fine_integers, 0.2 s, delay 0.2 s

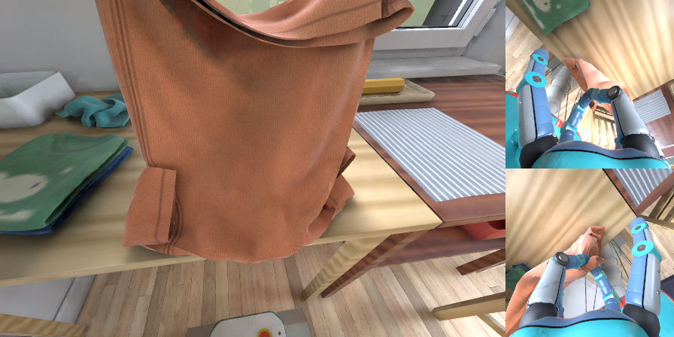R 375 -174 258, -1 0 -100, -100 4 1, 1, tips 0 -9 121, 75 0 122, 0 5 119, -75 0 122. L 394 79 322, 0 0 -100, 100 10 0, 0, tips 0 4 120, 76 0 122, 0 -5 118, -78 0 121. Base. Head -8 45. Camera 158 -11 253, 70 -10 -71, -14 -99 0
37482,-17416,25809,21644,-22627,-154,85,0,-893,12058,7529,0,12209,0,531,11896,-7547,0,12177,39441,7875,32207,-21118,-23251,2,0,0,391,11958,7562,0,12171,0,-501,11784,-7826,0,12116,0,0,0,-1403,7846

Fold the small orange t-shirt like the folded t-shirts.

40436,-17421,22523,21654,-22654,-124,0,0,70,11489,7452,0,12211,0,-771,11048,-7483,0,12150,42484,7751,28916,-20853,-23525,-26,0,0,-1836,9973,7571,0,12164,0,2407,8991,-7817,0,12122,0,0,0,-1425,7834
